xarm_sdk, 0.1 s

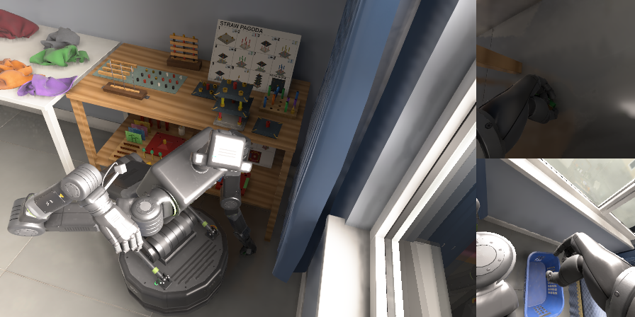R 208 -337 900, 0 0 -100, 100 8 0, 23, tips 15 20 125, 15 73 125, 7 44 74, -10 40 66, -22 39 59. L 223 303 9, -21 -29 -93, -54 -76 36, 2, tips 3 -36 123, 18 -62 107, 6 -43 74, -10 -33 67, -34 -117 93. Base. Camera 707 -605 1757, -39 60 -70, 79 61 8
right.set_servo_cartesian([207.6, -337.0, 899.9, 180.0, 0.2, 94.8])
right.set_gripper_position(206)
right.move_thumb(14.7, 20.1, 124.8)
right.move_index(15.2, 73.3, 125.5)
right.move_middle(6.6, 43.6, 74.0)
right.move_ring(-10.2, 40.1, 65.7)
right.move_little(-21.6, 39.2, 59.3)
left.set_servo_cartesian([222.9, 302.8, 8.8, 159.1, 0.4, -35.4])
left.set_gripper_position(18)
left.move_thumb(3.5, -35.6, 122.6)
left.move_index(18.1, -61.9, 107.3)
left.move_middle(6.4, -43.3, 74.4)
left.move_ring(-9.5, -32.9, 67.0)
left.move_little(-34.3, -116.6, 93.0)
base.move(0.0, 0.0, 0.0)

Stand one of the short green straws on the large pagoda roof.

right.set_servo_cartesian([207.4, -337.0, 899.9, 180.0, 0.1, 94.8])
right.move_thumb(14.6, 20.2, 124.8)
right.move_index(15.1, 73.7, 125.4)
right.move_middle(6.6, 43.6, 74.1)
right.move_ring(-10.3, 40.0, 65.7)
right.move_little(-21.3, 39.2, 59.3)
left.set_servo_cartesian([223.0, 303.0, 8.9, 159.1, 0.4, -35.4])
left.move_thumb(3.9, -35.0, 123.0)
left.move_index(18.1, -61.7, 107.3)
left.move_middle(6.8, -43.5, 74.2)
left.move_ring(-9.7, -32.3, 67.3)
left.move_little(-34.3, -116.5, 93.1)
